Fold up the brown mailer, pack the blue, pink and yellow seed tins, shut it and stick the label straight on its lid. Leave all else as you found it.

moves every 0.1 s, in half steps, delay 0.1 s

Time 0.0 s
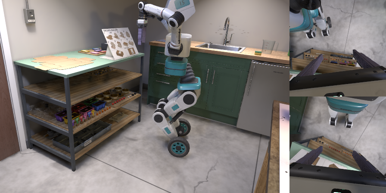C522 R502567769500600500478500402128e545513830 L500562682500600500478500402128e556513635

hold
R500496500 L500496500
R500488500e500488500 L500488500e500488500
R500476500e500474500 L500476500e500474500
R500464500e500462500 L500464500e500464500
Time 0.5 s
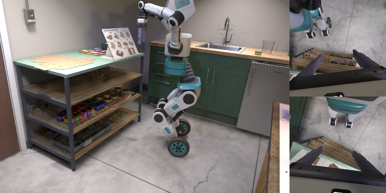C522 R502565769500600500478500402128e545512830 L500560682500600500478500402128e556512635

R500454500e500458500 L500454500e500458500
R500446500e500456497 L500446500e500454503
R500452500e500458497 L500452500e500456503
R500458500e500460500 L500460500e500460500
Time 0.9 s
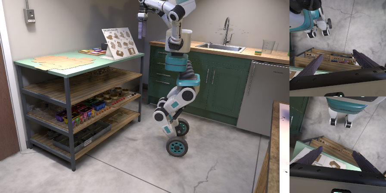C522 R502554769500600500478500402128e545503829 L500549682500600500478500402128e556503636

R500460500e500460500 L500460500e500460500
R500462500e500460500 L500462500e500460500
R500462500e500460500 L500462500e500460500
R500460500e500460500 L500460500e500460500
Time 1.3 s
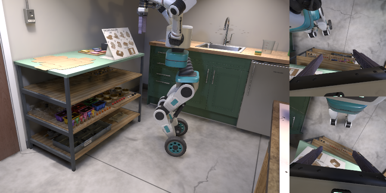C522 R502546769500600500478500402128e545495829 L500541682500600500478500402128e556494636

R500462500e500460500 L500460500e500460500
R500462500e500460500 L500462500e500460500
R500460500e500460500 L500462500e500460500
R500458500e500460500 L500460500e500460500
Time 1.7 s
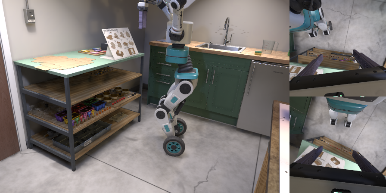C522 R502537769500600500478500402128e545486829 L500532682500600500478500402128e556486636

R500460500e500460500 L500458500e500460500
R500460500e500460500 L500460500e500460500
R500462500e500460500 L500462500e500460500
R500466500e500460503 L500466500e500462497
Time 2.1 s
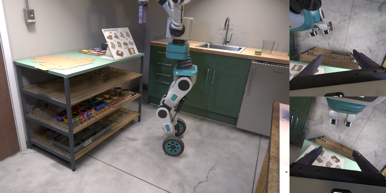C522 R502528769500600500478500402128e545477829 L500523682500600500478500402128e556477636

R500474500e498462504 L500474500e499464496
R500486500e498478504 L500486500e499478496
hold
hold
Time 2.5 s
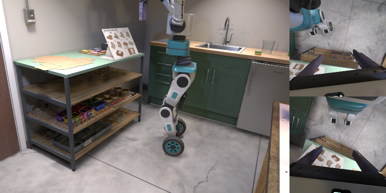C522 R502524769500600500478500402128e544470830 L500519682500600500478500402128e556470635

hold
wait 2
B501500502
B503500506
B506500513
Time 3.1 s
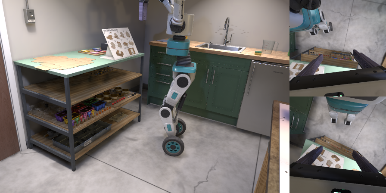C522 R502524769500600500478500402128e544470830 L500519682500600500478500402128e556470635

B509500521
L499500498 B513500528
B516501535
B519501541
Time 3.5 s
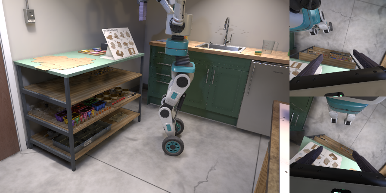C522 R497524765500600500484500401128e536470828 L500519678500600500484500401128e558470634

R499500498 B521501547
L502500499 B524501553
B527501559
R499500498 B529502564
